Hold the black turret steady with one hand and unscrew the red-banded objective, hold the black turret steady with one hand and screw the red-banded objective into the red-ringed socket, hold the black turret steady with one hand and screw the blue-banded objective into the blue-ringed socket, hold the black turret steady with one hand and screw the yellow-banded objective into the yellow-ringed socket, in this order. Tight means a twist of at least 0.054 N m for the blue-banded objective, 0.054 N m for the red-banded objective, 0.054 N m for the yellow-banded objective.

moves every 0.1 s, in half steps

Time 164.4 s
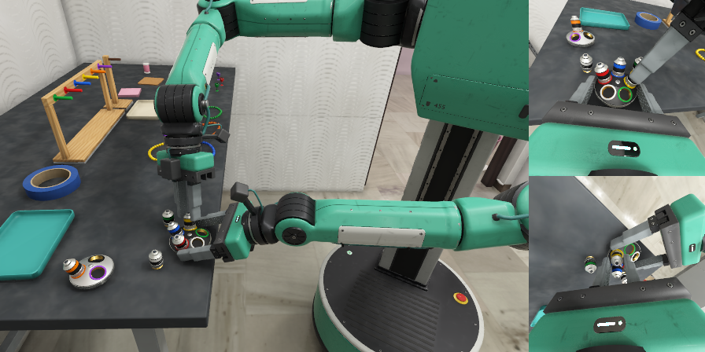C533 R467607371507594466582476448026e472530479 L467614364410541514515500599079e609577348

hold
R504498501500504498490e499496496
R504498501501514494500e499496496
R502498500502550482500
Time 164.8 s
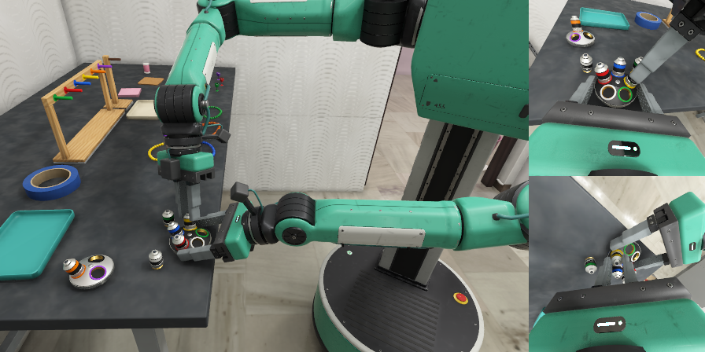C533 R467607371507594467579474444021e471530479 L467614364410541514515500599079e609577348

R502498500506586471500
R502498500507604463500
R502498500505606460500
R502498500505606462500e499496496
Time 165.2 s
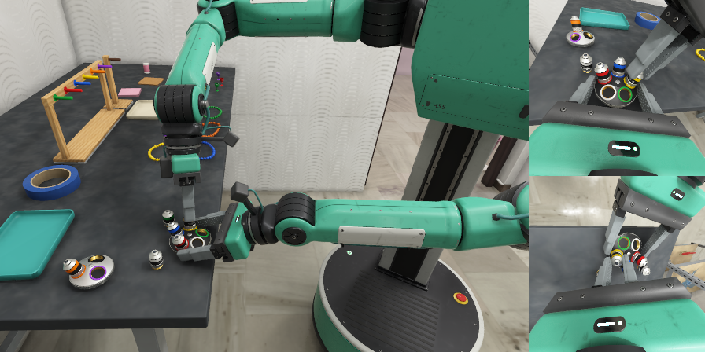C533 R467607371507594467518466408021e472530479 L467614364410541514515500599079e609577348

R502498500507608463500
R502498500507608463500
R502498502507608463500
R502498502507606463500
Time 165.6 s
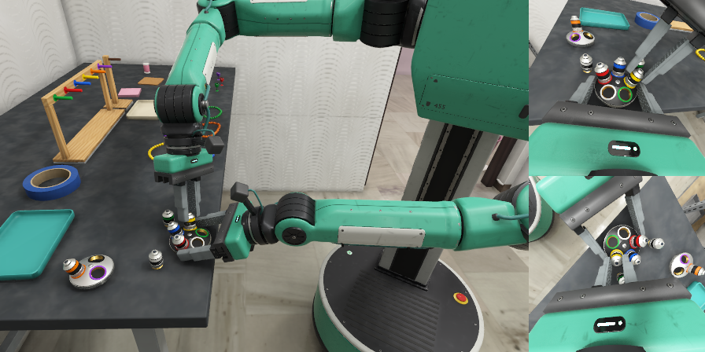C533 R467607371507594467440477424021e471530479 L467614364410541514515500599079e609577348

R502498502507606463500
R502498500507608463500
R502498500507608463500e499498496
R502498500505608462500
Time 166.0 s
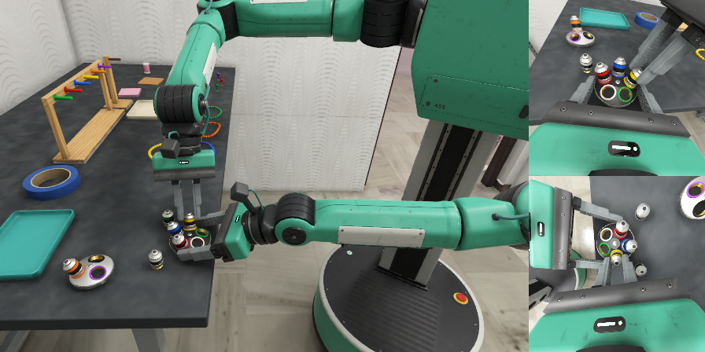C533 R467607371507594467401503489021e471530479 L467614364410541514515500599079e609577348

R504496501505608462500
R504498503507608463500
R502496500507606461500
R502496500507606461500e499498496
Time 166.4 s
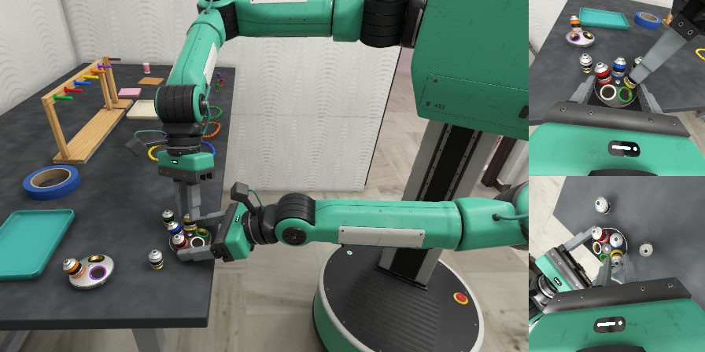C533 R467607371507594466427528562021e472530479 L467614364410541514515500599079e609577348

R502498500507606463500
R504498503507608463500
R504498503507608463500
R504496501507606461500
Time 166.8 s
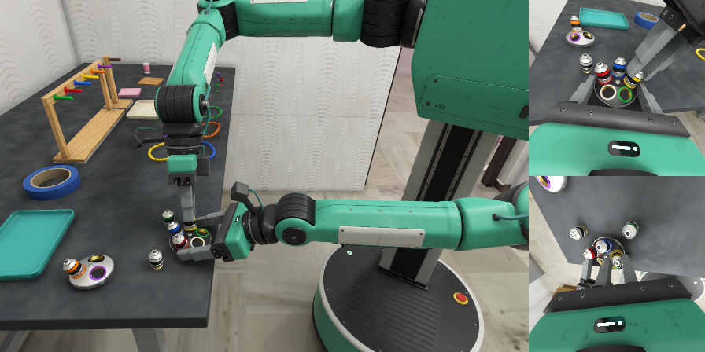C533 R467607371506594466500534594021e472530479 L467614364410541514515500599079e609577348

R502496500507606461500e499498496
R502496500507608463500
R502496500507606463500
R504496501504594466500
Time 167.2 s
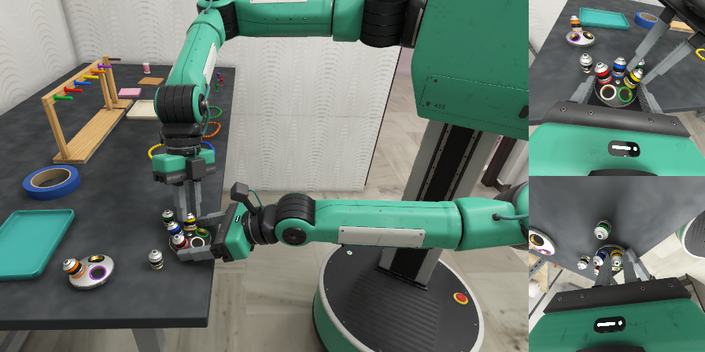C533 R467607371507594467574518565021e471530479 L467614364410541514515500599079e609577348

R502496500504576472500
R502496502502546484500
hold
hold
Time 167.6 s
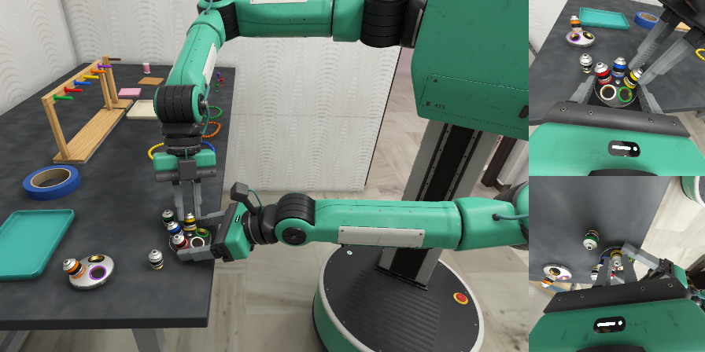C533 R467607371507594466594505534021e472531479 L467614364410541514515500599079e609577348

hold
R504496501500496502510
R504496501499486506505
R504498501498450518500
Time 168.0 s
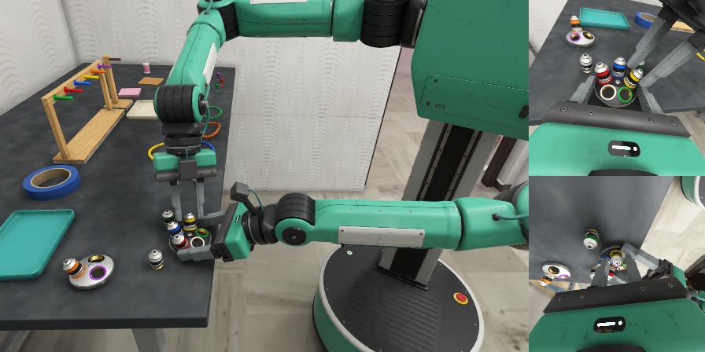C533 R467607371507594466592507538029e472531479 L467614364410541514515500599079e609577348

R502498500494414531500e499496496
R502498500493396537500
R502496500493394539500
R504498501493394539500
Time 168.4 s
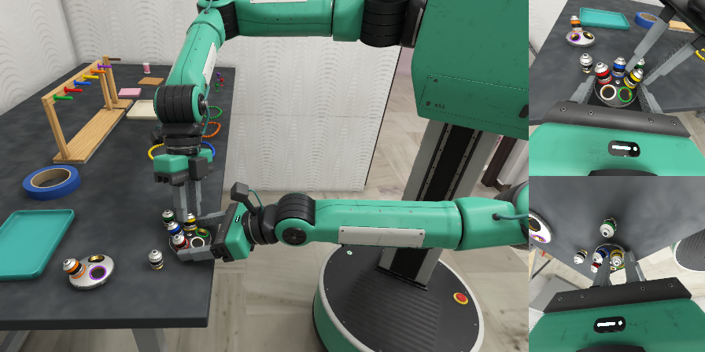C533 R467607371507594467543527586026e472530479 L467614364410541514515500599079e609577348

R504498501493394539500
R504498503493392539500
R502498500493392539500e499498496
R502498500493394539500
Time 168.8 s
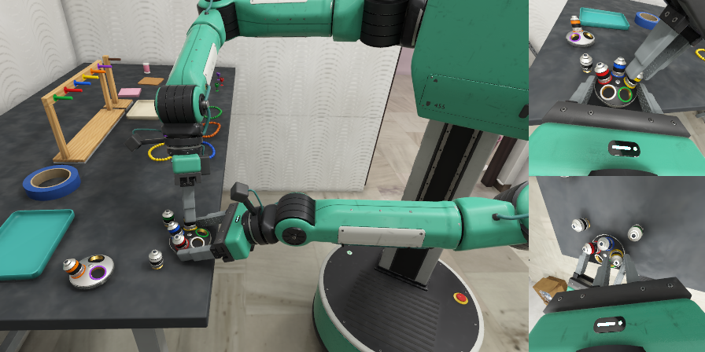C533 R467607371507594466462534586026e472530479 L467614364410541514515500599079e609577348

R502496500493394539500
R504496503493392537500
R502496500493392537500
R502498500493394539500e499496496
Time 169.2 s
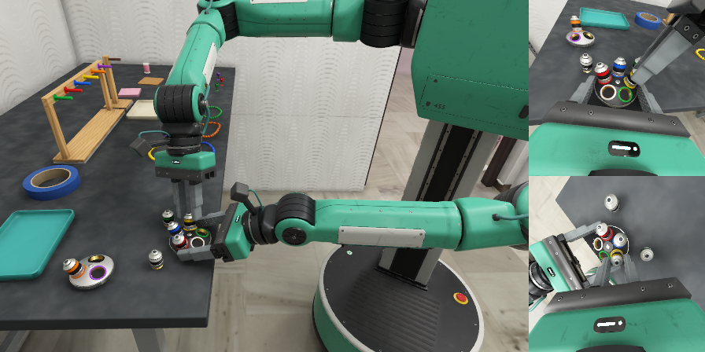C533 R467607371507594466406518530026e472530479 L467614364410541514515500599079e609577348

R504498501493394539500
R504496501493394539500
R502498500493392539500
R502498502493392539500
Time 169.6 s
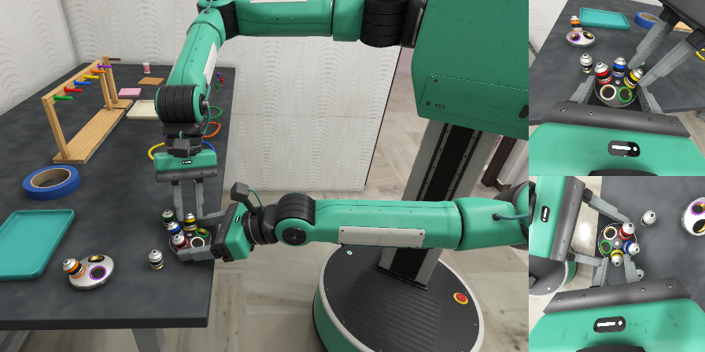C533 R467607371507594466412490455026e472530479 L467614364410541514515500599079e609577348

R502498500493394539500
R504496501493394539500
R504496501495392538500e497498490
R502498502495392538500
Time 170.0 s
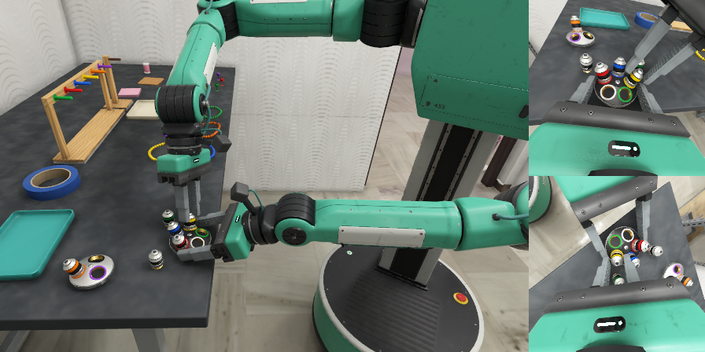C533 R468607371507594466474469408026e472530479 L467614364410541514515500599079e609577348

R502498500493394539500
R504498503493394539500
R502496500493396537500
R502496500494406533500e499496496
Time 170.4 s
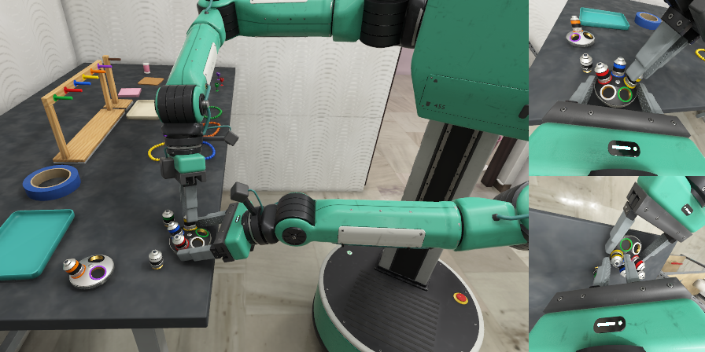C533 R467607371507594466553468422026e472530479 L467614364410541514515500599079e609577348

R502498500496422528500
R502496500498454518500
hold
hold
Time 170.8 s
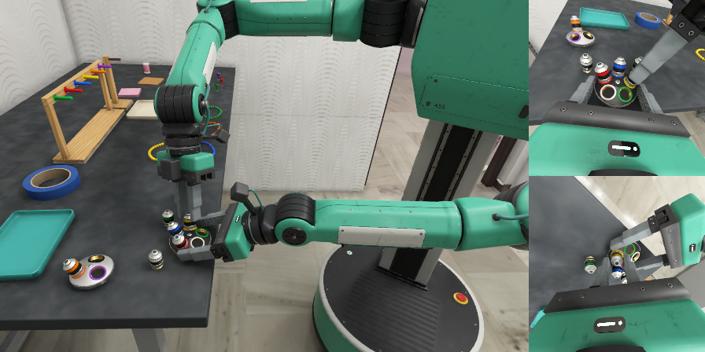C533 R467607371507594467582475448026e471529479 L467614364410541514515500599079e609577348

R504498501500500500500
hold
R502498500500500500491
R502498502500504498500
R502496502501516496500
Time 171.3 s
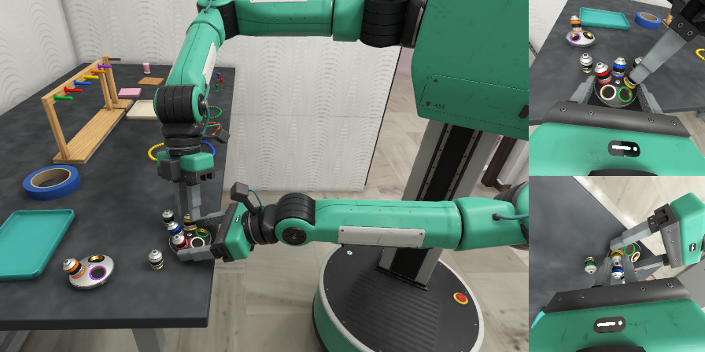C533 R467607371507594466580475446021e471530479 L467614364410541514515500599079e609577348

R504496501502550482500
R504496501506584471500
R504496501507602463500
R502498500507604463500
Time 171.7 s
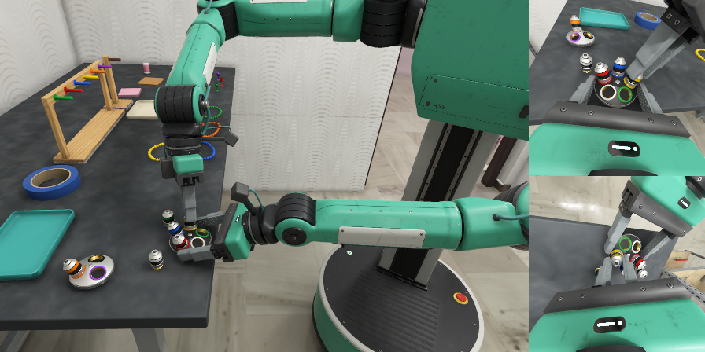C533 R467607371507594467528466410021e471530479 L467614364410541514515500599079e609577348

R502498500507606463500e498494498
R502496502507606463500
R502496502507606463500
R504496501507606463500
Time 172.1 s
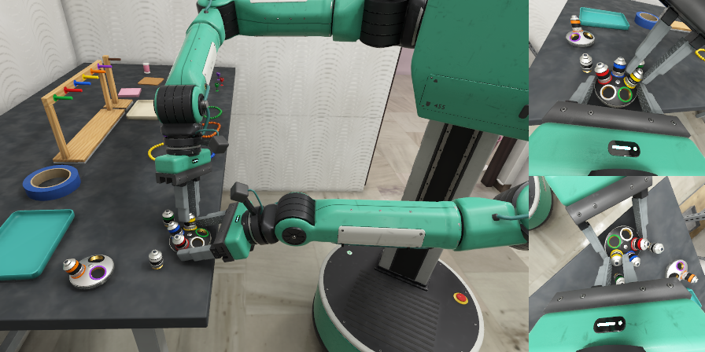C533 R467607371507594467449475418021e471529478 L467614364410541514515500599079e609577348

R504496501505606462500
R504496501505606462500
R502496502507606463500
R502496502507606463500
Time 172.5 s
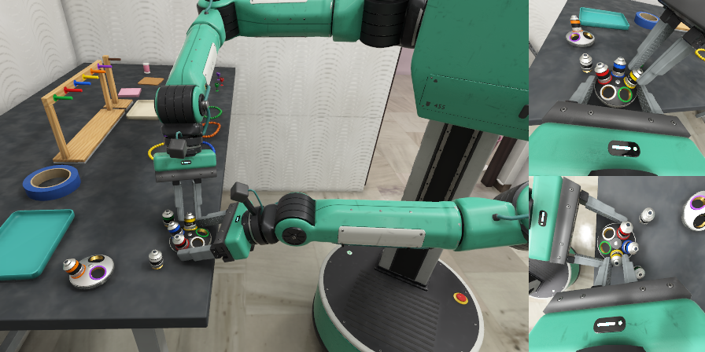C533 R467607371507594466403499478021e472530479 L467614364410541514515500599079e609577348

R502496500507606463500e499496496
R504496501507606463500
R504496501507606463500
R504498501507606463500
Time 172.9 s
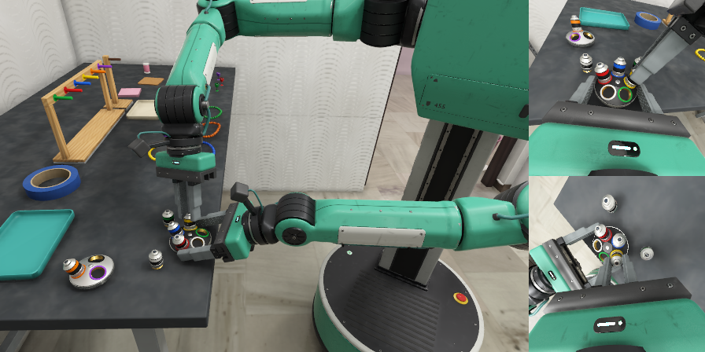C533 R467607371506594467418524552021e471530479 L467614364410541514515500599079e609577348

R502496502505606462500
R502496502505606462500
R502496502507606461500e499498496
R504496501507602463500
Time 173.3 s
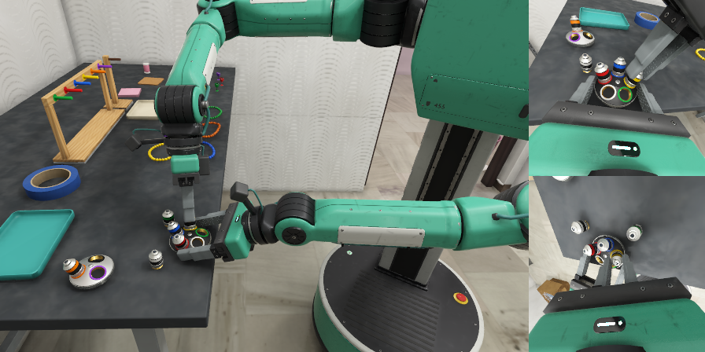C533 R467607371507594466486534593021e472530479 L467614364410541514515500599079e609577348

R504496501506584471500
R504496501503564478500
R502496500503554480500
R502496500503552480500
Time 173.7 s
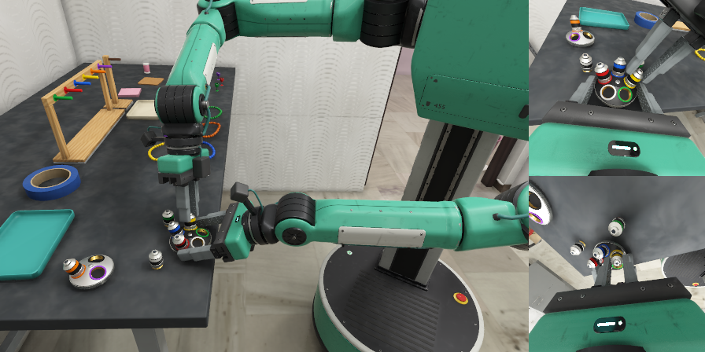C533 R467607371507594466535529589021e472530479 L467614364410541514516500599079e609577347

R502496500505552480500
R504496503504552482500
R504498503502552482500
R502498500502550484500
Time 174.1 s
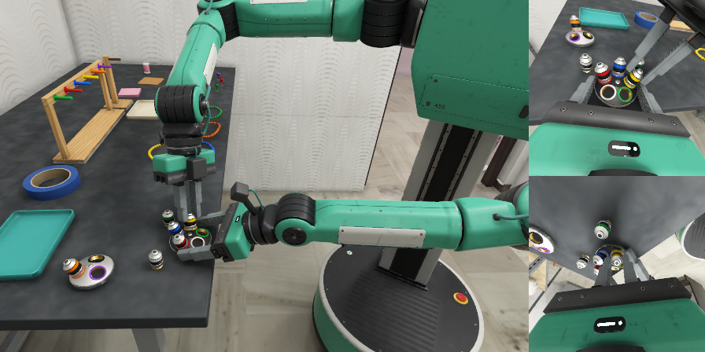C533 R468607371507594466565521573021e472531479 L467614364410541514516500599079e609577348

R502498500502532488500
hold
hold
hold
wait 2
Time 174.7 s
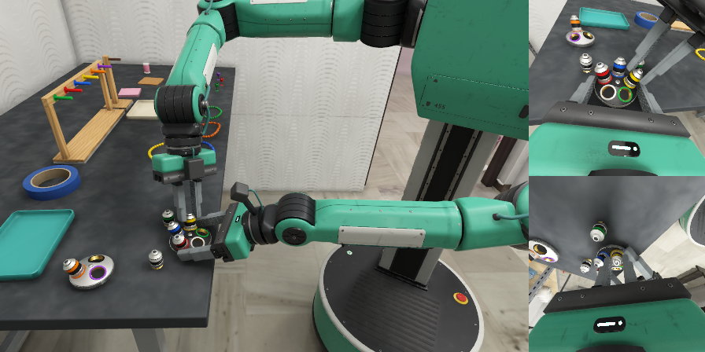C533 R467607371507594466575517563021e472531479 L467614364410541514516500599079e609577348

Re497492492
hold
hold
hold
R502498500500504500500
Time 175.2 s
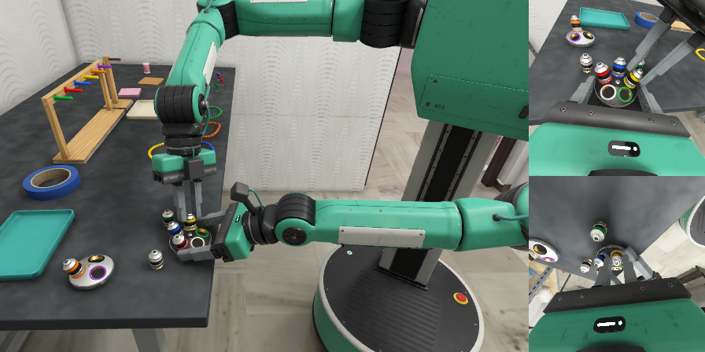C533 R467607371507594466575517563021e471529479 L467614364410541514515500599079e609577348

R502498500501512496500
R502498500501524492500
R502498500502536488500
R504498501504540486500
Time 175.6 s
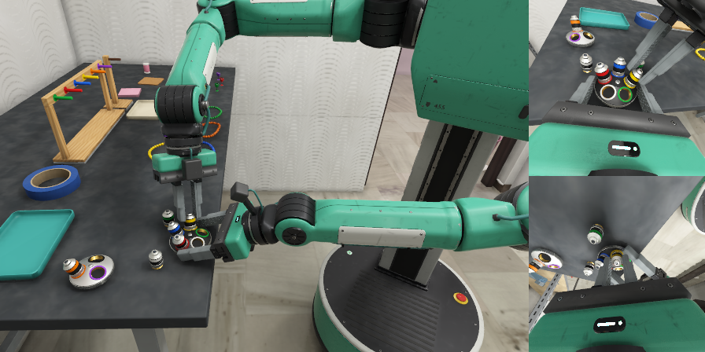C533 R467607371507594466585512551021e471530479 L467614364410541514516500599079e609577348

R504498501504538486500
R502498500501524490500
R502498500501510496500
hold
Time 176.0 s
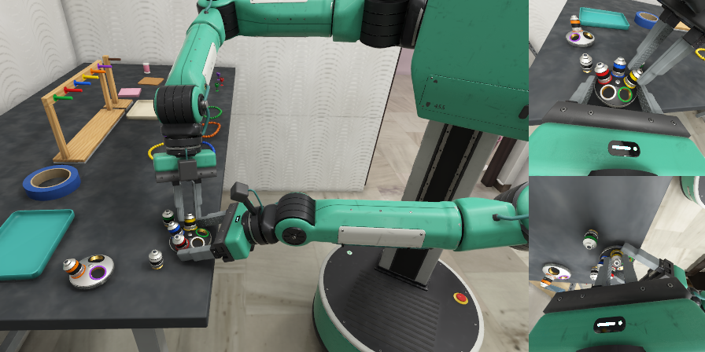C533 R467607371507594467593505535021e471530478 L467614364410541514516500599079e609577348

hold
R502498500500502500510 L504496501500498500519
R502498500500502500505
hold
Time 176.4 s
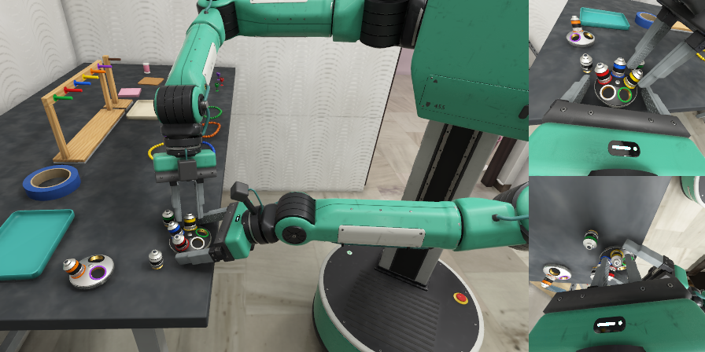C533 R467607371507594467594505534026e471530478 L467614364410541514515500599098e609577348

hold
hold
R503490504 L504494503
R503482506500496502503 L506490503
R501472508499484506500 L512482502
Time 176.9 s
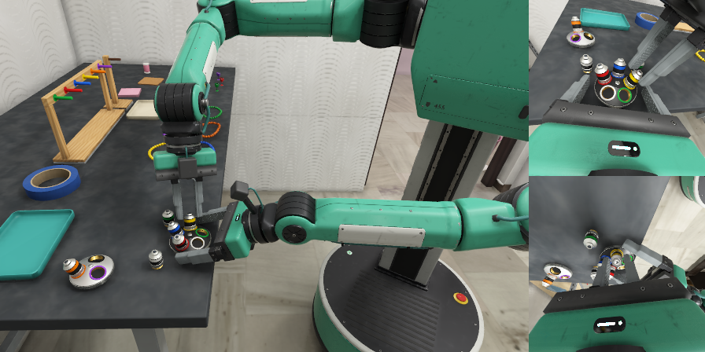C533 R467606372507594467593506535029e472529479 L467613364410541513515500599098e610578348

R501472506500466512508 L518476498
R502480498503440523500 L529472498
R505490493504416529509 L537470497
R505496491506404531500 L541470495
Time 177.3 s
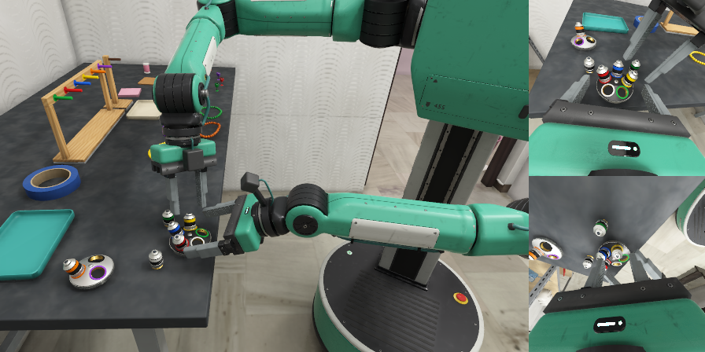C533 R467602372506595471570517569046e471529478 L473608363410541513515500599098e615581344

R503496490506402531508 L541468495
R505496491506402529500e494500469 L541468497
R503496490507400527509e494496469 L539468497
R505496491507400525500e494496467 L539468495
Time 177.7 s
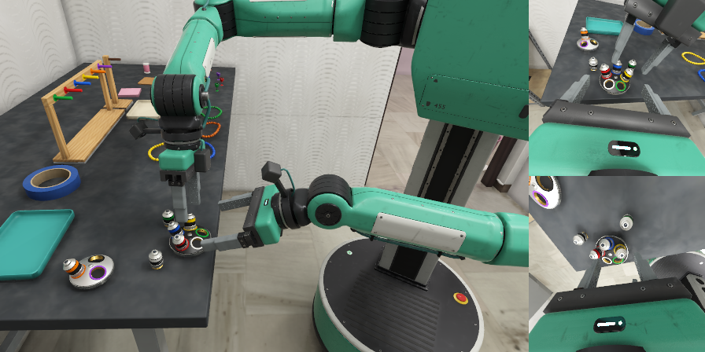C533 R468602370504598479502521598063e470529472 L480602362410541513514500599098e622584340

R503496490507400521508 L541470495
R505496491508400519500 L541468495
R505496491508398519509 L539470495
R505496491508398517500 L539470497500502502500e525496475
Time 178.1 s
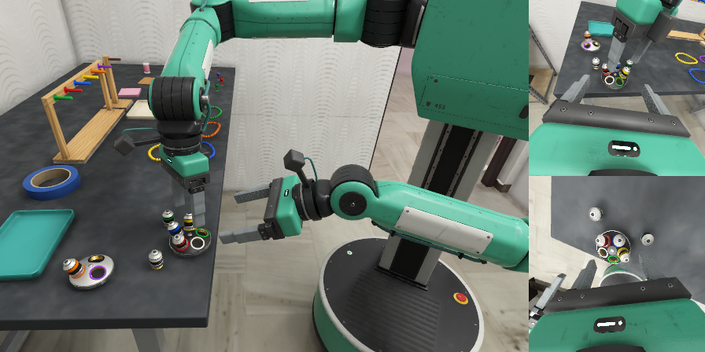C533 R468602367503599486433512574080e469529466 L489596361410541513514500599098e629585335

R503496490508398515508 L537472497
R503498490509398511500 L531476496
R505498491509398509509e498498467 L520484499
R505496491509400507500e499496466 L510492501
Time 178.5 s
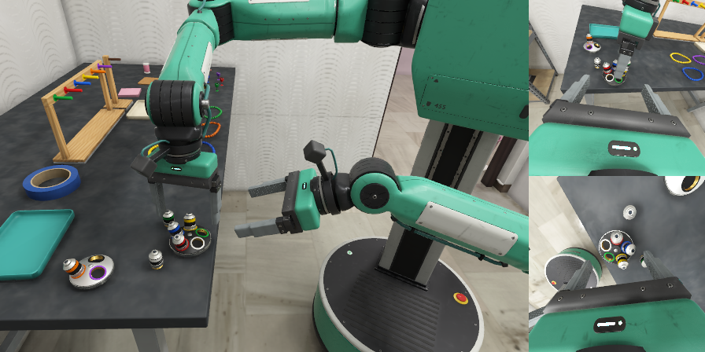C533 R469602365502600494400502509097e469529460 L495592360410540514515500599098e634585332

R503496492509406507503e499494466
R503496494507426505500 L502496502500500500500
R504496497506450503500
R504496499502474500500
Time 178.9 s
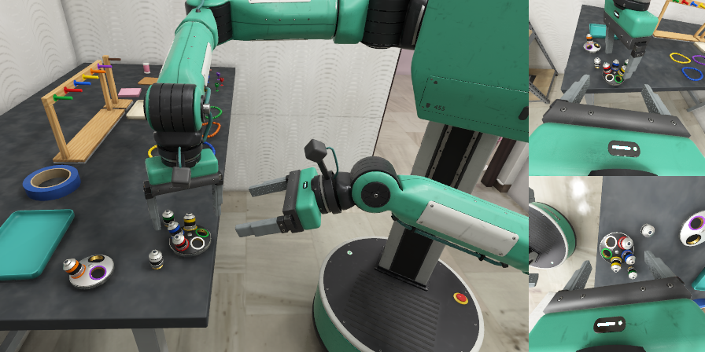C533 R469602364500600500410500456100e469528455 L495591360410541514515500599098e634586331

hold
hold
hold
L504498501
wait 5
L500498500
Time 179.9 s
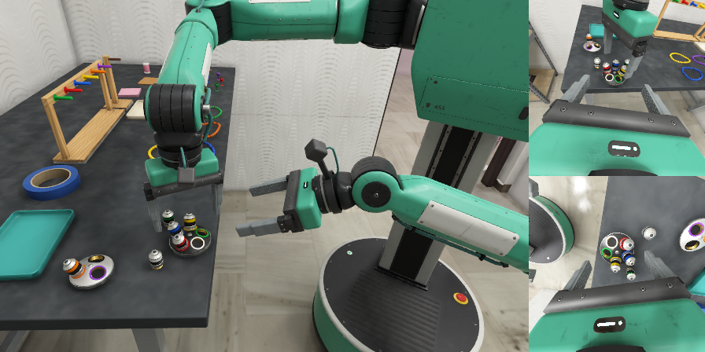C533 R469602364500600500412500452100e469528455 L495591360410541514515500599098e634586331

hold
hold
hold
R502508500
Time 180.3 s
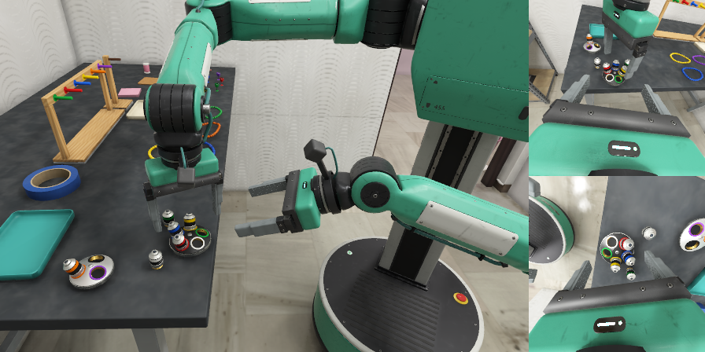C533 R469602364500600500412500452100e469528455 L494591360410541514515500599098e634586331

R502522500500500500495
R502540500
R502552500500498502495
R504550503
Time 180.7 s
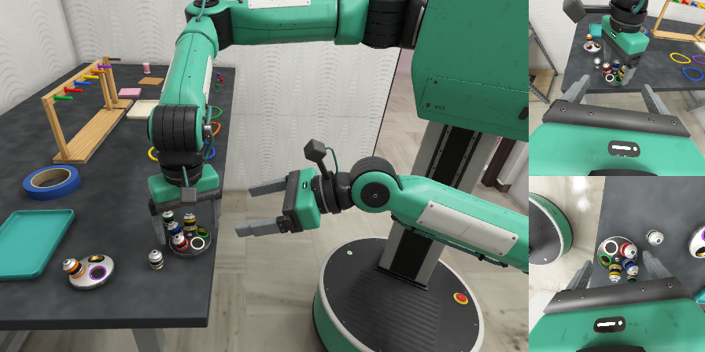C533 R469611364500600500413500451094e469531454 L494591360410541514515500599098e634586331

R504536501
R502522500500500500500
R502510500
hold
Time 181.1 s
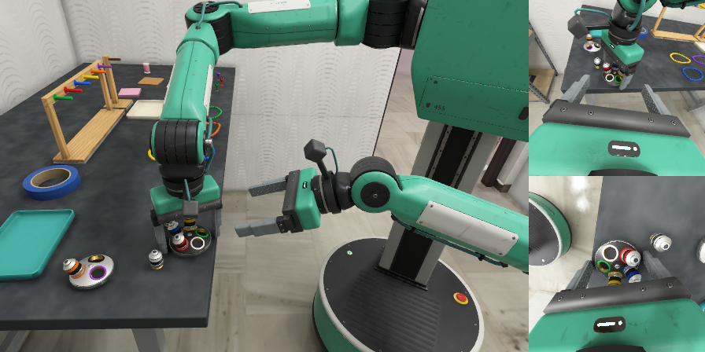C533 R469616363500600500413500451094e469533452 L494591360410541514515500599098e634586331

hold
R502498500500500500476
hold
hold
hold
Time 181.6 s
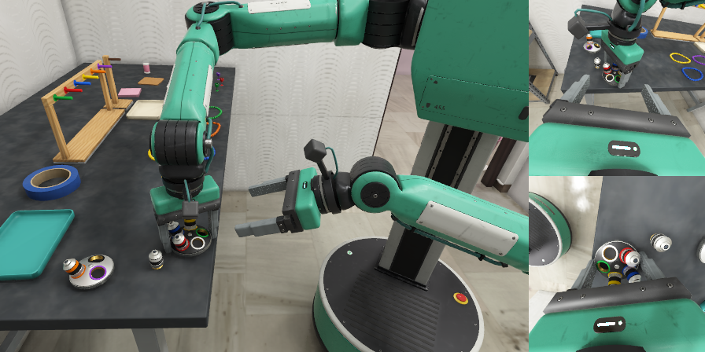C533 R469616363500600500413500451079e469533452 L494591360410541514515500599098e634586331

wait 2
R502484502
R502470502
R502448500
R502430500500502500500
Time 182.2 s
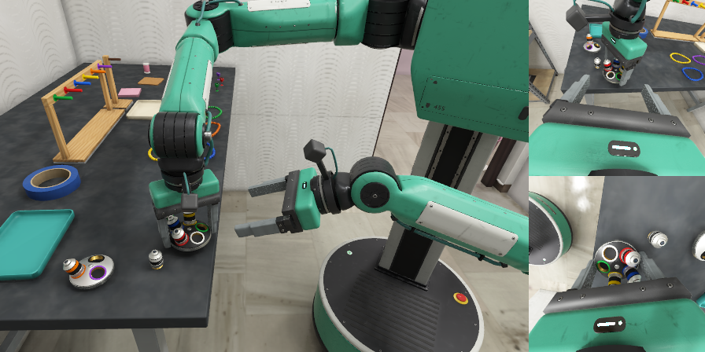C533 R469611364500600500413500451079e469532454 L494591360410541514515500599098e634586331

R489430509500514500500
R469446522500532500500
R440470539500558500500e500488530
R419486550500580500500e501492536
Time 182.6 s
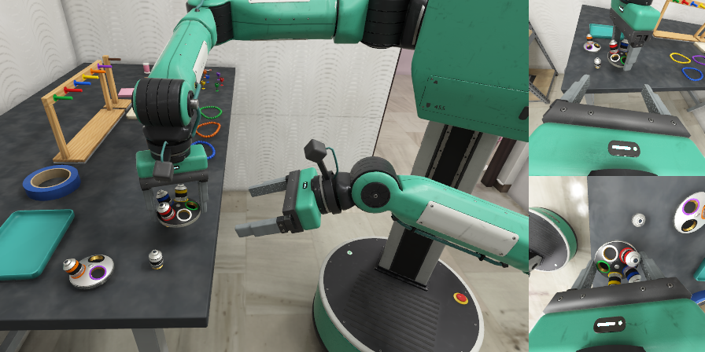C533 R462600368501600500404501473079e469528459 L494591360410541514515500599098e634585331

R410494557500590502500e501494534
R408496558500592502500e502500531
R408494558500592502500e501498522
R412498557500588500500
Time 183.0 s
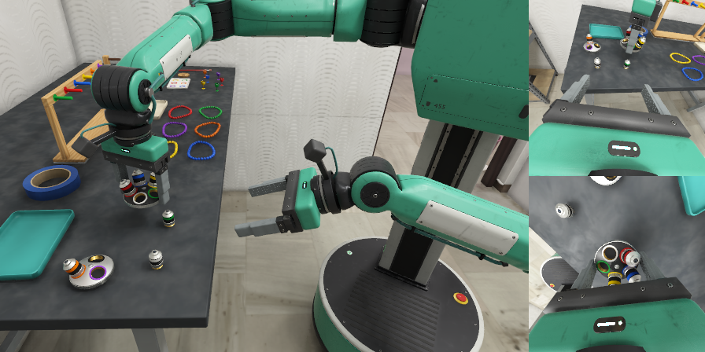C533 R442600379500600500408500539079e469527467 L494591360410541514515500599098e634585332

R431514545500568502500
R454532530500546502500
R478550513502522502500
R496558503
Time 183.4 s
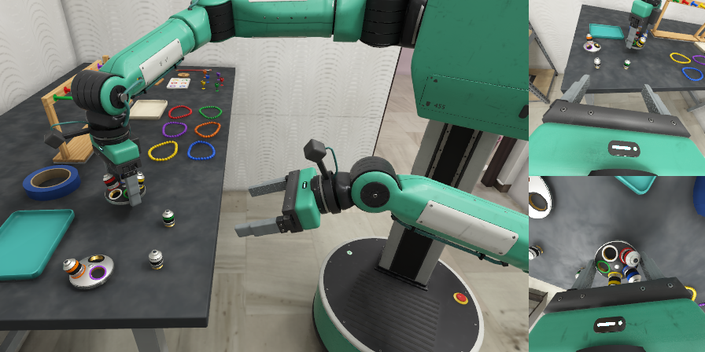C533 R430607386500600500428500570079e470529468 L494591360410541514515500599098e634585332

R504548501500500500500
R504528501
R504510501
R504504501
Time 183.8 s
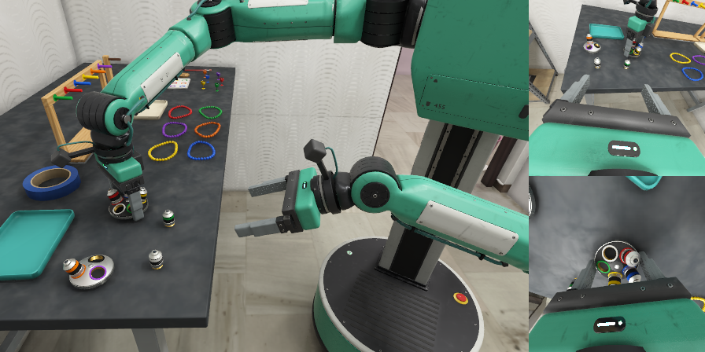C533 R431615386501600500429500570079e470532466 L494591360410541514515500599098e634585331

hold
R502498500500500502516
hold
R504498501500500500500
